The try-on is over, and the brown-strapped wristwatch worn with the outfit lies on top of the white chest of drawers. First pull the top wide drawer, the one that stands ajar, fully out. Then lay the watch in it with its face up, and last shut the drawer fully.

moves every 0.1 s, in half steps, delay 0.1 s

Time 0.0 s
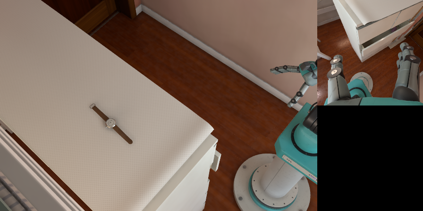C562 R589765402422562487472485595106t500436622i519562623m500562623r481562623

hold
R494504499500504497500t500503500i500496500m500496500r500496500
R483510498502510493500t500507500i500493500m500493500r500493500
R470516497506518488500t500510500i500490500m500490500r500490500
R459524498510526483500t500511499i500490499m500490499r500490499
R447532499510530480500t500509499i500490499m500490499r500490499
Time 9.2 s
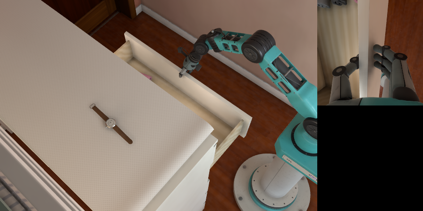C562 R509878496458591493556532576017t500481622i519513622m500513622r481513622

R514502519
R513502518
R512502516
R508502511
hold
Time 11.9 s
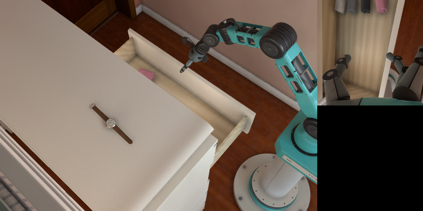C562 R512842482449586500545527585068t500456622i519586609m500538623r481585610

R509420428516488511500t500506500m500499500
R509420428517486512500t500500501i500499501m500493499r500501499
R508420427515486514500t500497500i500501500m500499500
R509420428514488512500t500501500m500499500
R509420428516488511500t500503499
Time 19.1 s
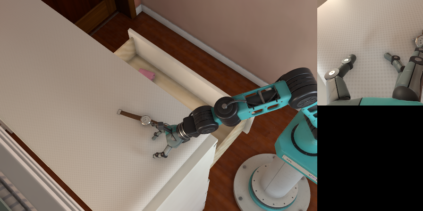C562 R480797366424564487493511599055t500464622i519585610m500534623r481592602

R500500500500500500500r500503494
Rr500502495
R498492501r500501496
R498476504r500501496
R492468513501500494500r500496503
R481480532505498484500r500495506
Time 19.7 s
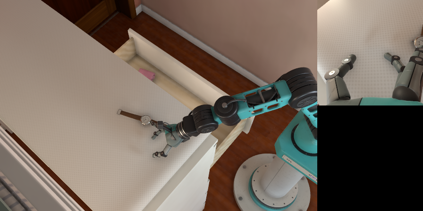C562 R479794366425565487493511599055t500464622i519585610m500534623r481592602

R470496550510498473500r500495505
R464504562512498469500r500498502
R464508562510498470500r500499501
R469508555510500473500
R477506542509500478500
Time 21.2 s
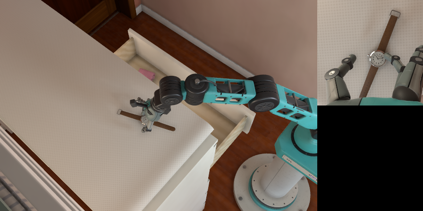C562 R469795392453588497496501600055t500464622i519585610m500534623r481586608

R506518518500502497500
R503522508
R500520500
R499512498
R500506500
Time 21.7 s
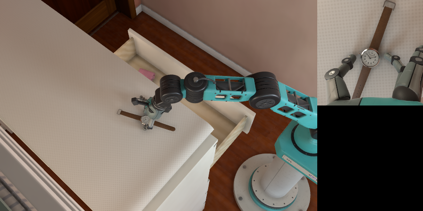C562 R470800394454589498497501600055t500464622i519585610m500534623r481586608

R500504500
hold
Rm500500501
Rt500502500i500501499m500498501
Rt500505500m500495500
Rt500508500m500491500
Rt500511500m500488500
Rt500512500m500488500
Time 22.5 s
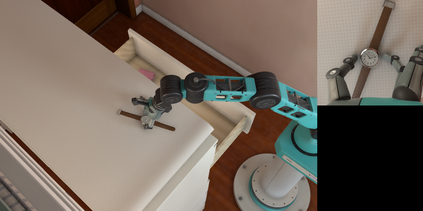C562 R470800395454589498497500600046t500470622i519584610m500531623r481586608

Rt500502500m500494500
Rt500503499i500501499m500491498r500499501
Rt500503499i500498501m500489498r500496503
Ri500497503m500490498r500495504
Rt500504500i500497502m500492499r500495504
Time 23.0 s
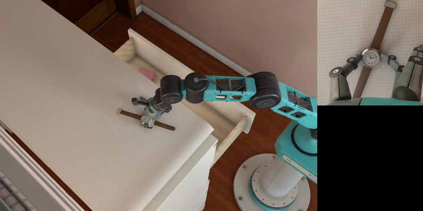C562 R470800395454589498497501600036t500476621i519581613m500526623r481583611

Ri500498501r500495504
Rr500495504
Rt500504499i500496503r500495504
R499502498i500494504r500496503
R500492500m500492499r500498501
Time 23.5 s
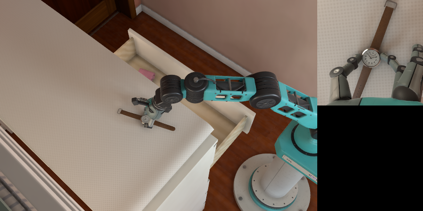C562 R470800395454589498497501600036t500476622i519577616m500526623r481580614

R501480502
R508472511m500493499r500502499
R516470518t500503499i500501499m500494499r500504497
R518476521r500505496
R516486518i500502499
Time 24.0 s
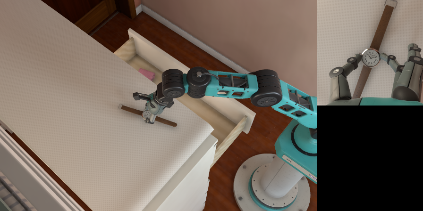C562 R473794398455589498497501600036t500475622i519574617m500526623r481576617

R511494512i500502499r500504497
hold
R500500500
hold
R501500502
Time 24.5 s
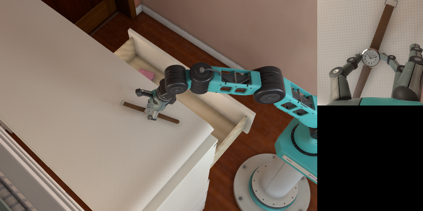C562 R474793399455589498497501600036t500475622i519576617m500526623r481578615

R513500518500502500500
R530500537500504500500
R550498560500506500500
R565500577500508500500
R572500586500508500500
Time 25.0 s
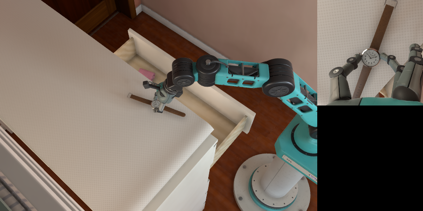C562 R484793411454589500501501600036t500475622i519576617m500526623r481578615

R573502588502506499500
R572502586502506499500
R573502585500508500500
R573504585499508498500
R572506586499508498500
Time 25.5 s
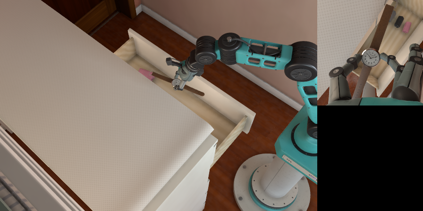C562 R504794434455589503508501600036t500475622i519576617m500526623r481578615

R563524585502510499500
R551546579502512499500
R527574560500514500500
R504594539500516500500
R487606522502516499500
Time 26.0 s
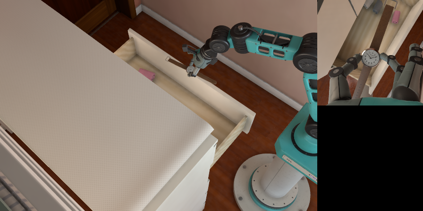C562 R515809452455589508520501598036t500475621i519576617m500526623r481578615

R478608514502516499500
R474608509500514500500
R475608506500514500500
R474608509502514499500t500505499m500493498
R474608509502514499500i500499501m500492498
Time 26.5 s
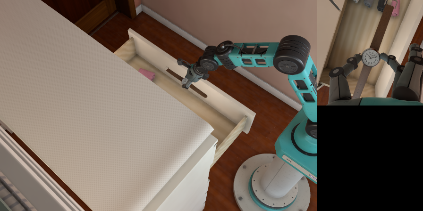C562 R508839455458589514533501594036t500475621i519576617m500526623r481578615

R475608506501514502500m500494499r500501499
R476608508501514502500m500493499
R479610508500514500500
R480610507500512500500i500501499m500494499
R486610505m500493498
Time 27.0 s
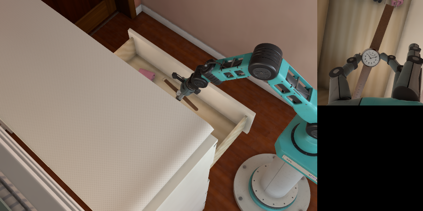C562 R502868457460590519545501590036t500475621i519575617m500525623r481576617

R491612504t500504499
R495612504i500499500
R497610502m500494499
R498606504t500505499m500493499
R497598502t500504499m500494499
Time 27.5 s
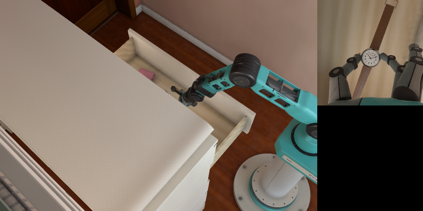C562 R500896458460590520545500589036t500475621i519574617m500525623r481576617

R497578502m500495499
R498558501i500501500r500504497
R500538500
R500524500i500501499
R500516500
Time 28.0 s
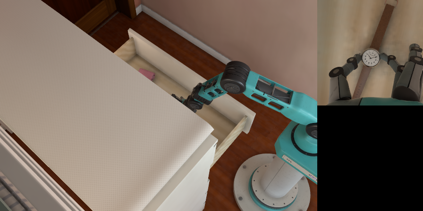C562 R499913459460589520545501589036t500475621i519575617m500526623r481577616

R500514500
R500508500
hold
hold
R500500500500500500500
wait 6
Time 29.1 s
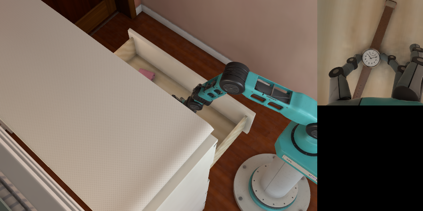C562 R499914459459589520545501589036t500475621i519575616m500526623r481578615

hold
Rt500502500m500496499
Rt500501500m500499500r500501500
Rt500499500m500501500
hold
Rt500498500m500501500r500500501
Rm500501500
Rt500496500m500503500
Rt500496500m500504500
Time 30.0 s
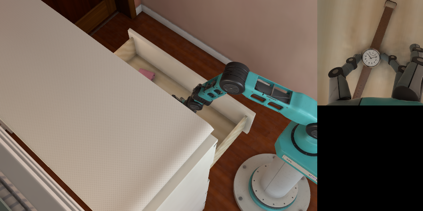C562 R499914459459589520545501589039t500474621i519575616m500528623r481578615

Rt500496500m500504500
Rt500498500m500502500r500501499
hold
hold
R500482500500502500500t500497500i500501499m500502500
R503460500500504500500t500493500i500506496m500505500r500504497
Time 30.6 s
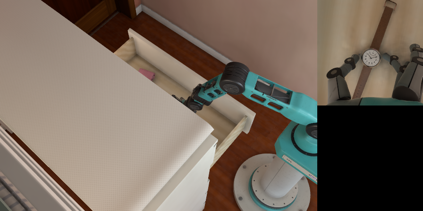C562 R499914459460589520545501589046t500471621i519575616m500531623r481576617

R506430501500506500500t500490500i500508495m500509500r500508494
R506408501499506498500t500488500i500508495m500511500r500507495
R506396501500506497500t500487500i500505496m500512500
R506396501500508497500t500486500i500503498m500512500r500504497
R506394501500508500500t500486500m500512500r500504497
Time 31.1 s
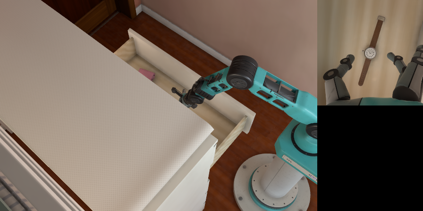C562 R501892459461590522550500587072t500458621i519585610m500544623r481582613

R508396504499508498500t500486500i500502498m500512500
R514402522496508498500m500508500r500503497
R521414542494508499500t500493500
R532440566488504501500t500497500
R539468586481502502500
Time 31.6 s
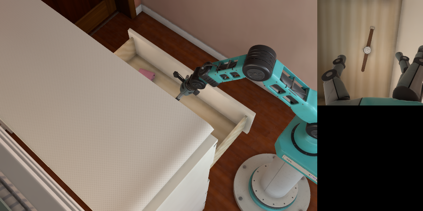C562 R505866465463590522556503583100t500442622i519586609m500557623r481585609

R543488598480500503500
R543498598481500502500
R544500599481500502500
R544500599480500503500
R544500599480502503500
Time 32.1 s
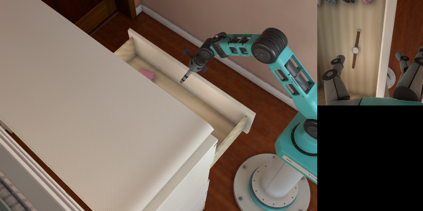C562 R517863491462592506556518581101t500441622i519586608m500557623r481586609

R543502598481502502500
R540510595480500503500
R536524588481500504500
R522548563487500502500
R507570532494500502500
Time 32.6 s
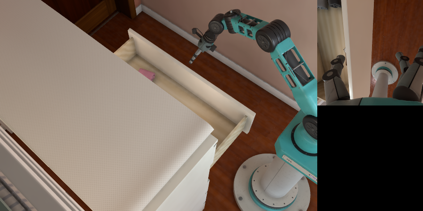C562 R528867515460591490556533576101t500441622i519586608m500557623r481586608

R494576509
R492570499
R490552493
R494536495
R496516498
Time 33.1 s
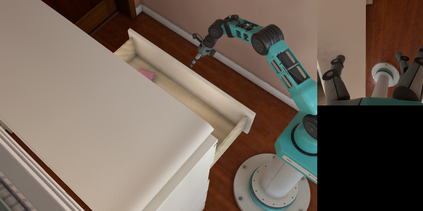C562 R526884517459590488556535575101t500441622i519586608m500557623r481586608

hold
R500500500
hold
R499500498
R494498492
R486496485
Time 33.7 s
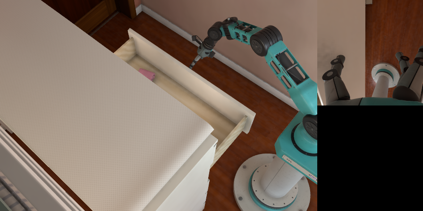C562 R526885517459590488556535575101t500441622i519586608m500557623r481586608

R483498480
R482498479497500500500
R475498474
R465500463500500500500
R452502446
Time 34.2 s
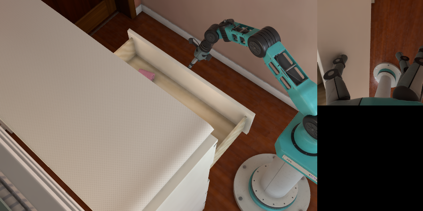C562 R520884510459590487556536575095t500447623i519586608m500557623r481586608

R442502436t500493498
R437502429t500492498
R436502428t500490498
R436502428t500490497
R437500429t500489497
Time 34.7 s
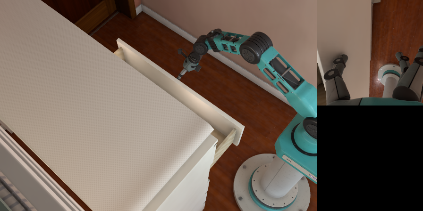C562 R504885493459590488556536575097t500446623i519586608m500557623r481586608

R437500429t500489496
R437500429t500489496
R437500429t500488496
R437500429t500488496
R437498429t500488496
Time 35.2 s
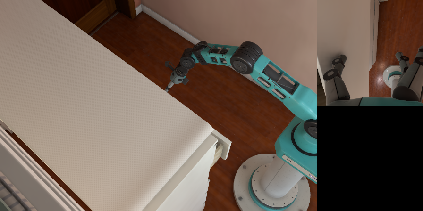C562 R488885475459591488556535575099t500444622i519586608m500557623r481586608

R437498429
R440498433t500488496
R445498436
R456498451t500489496
R468498464
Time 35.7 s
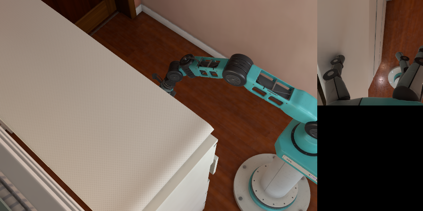C562 R474885460460591488556535575104t500439621i519586608m500557623r481586608

R479500476
R485498484t500495497
R488498487t500496498
R489498486t500498499
R490500487t500500499
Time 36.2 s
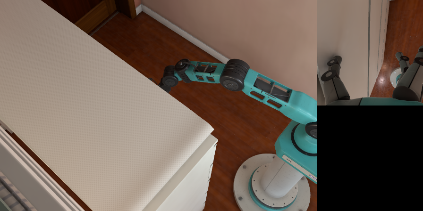C562 R470884455459591488556535575106t500436620i519586608m500557623r481586608

R489502488t500501500
Rt500500499
Rt500498500
hold
hold
R510502510t500491499m500503500
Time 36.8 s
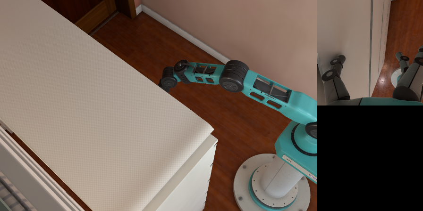C562 R469884454459590487556536575100t500443622i519586608m500557623r481586608

R525500524t500488498m500506500
R541488539t500492499m500505500
R552476543t500500501
R559462539
R559452529
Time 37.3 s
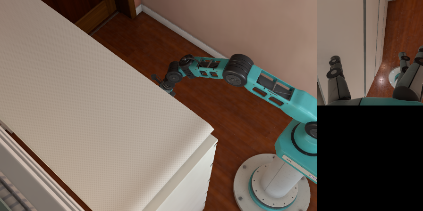C562 R479881462459590487556536575106t500433621i519586608m500563623r481586608

R552450523t500502501
R544458519
R531470512
R519480508
R508492504
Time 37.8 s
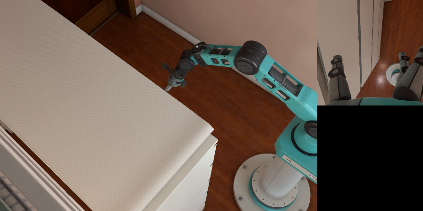C562 R490871467459590488556536575106t500435622i519586608m500563623r481586608

R504498502
hold
hold
hold
hold
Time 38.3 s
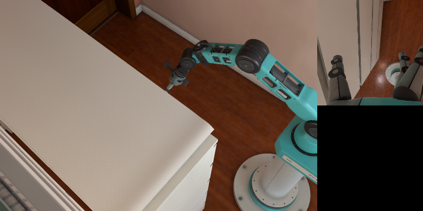C562 R491870467459590488556536575106t500436622i519586608m500563623r481586608

hold
hold
hold
hold
hold
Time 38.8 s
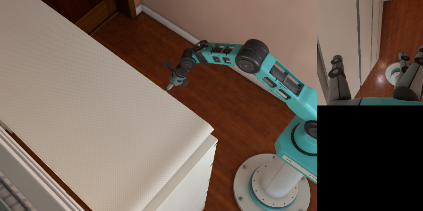C562 R491870467459590488556536575106t500436622i519586608m500563623r481586608

done
